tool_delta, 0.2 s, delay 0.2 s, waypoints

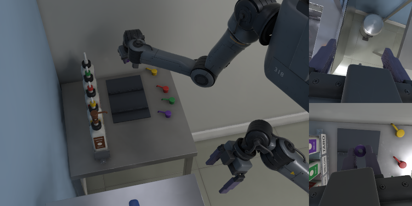R -118 1290 1290, -17 92 35, 90 -1 44, 22. L 202 1119 603, -47 87 -16, -31 0 95, 94. Base. Camera 2243, 0 78 62, 100 0 0

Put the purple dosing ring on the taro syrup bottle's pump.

R556354415508500484478 L500500500 B500500500
